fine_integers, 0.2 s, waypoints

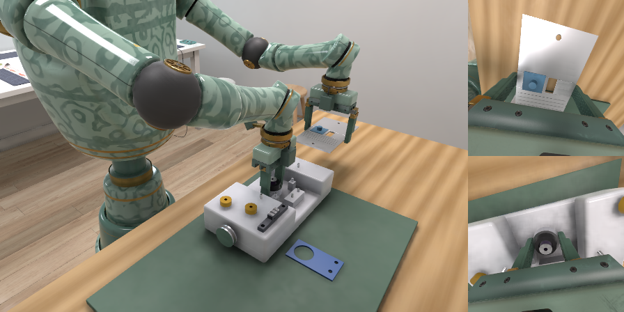R 443 -55 57, 0 0 -100, 34 94 0, 47. L 543 159 118, 0 -1 -100, 94 -34 0, 106. Base. Camera 561 -682 513, -28 82 -51, 95 32 0
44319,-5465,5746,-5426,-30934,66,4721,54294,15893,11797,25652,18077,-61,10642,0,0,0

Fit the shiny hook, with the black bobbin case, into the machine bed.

44324,-5487,7338,-5320,-30924,61,5921,54331,15887,11854,25707,18122,-13,9500,-56,-1,0
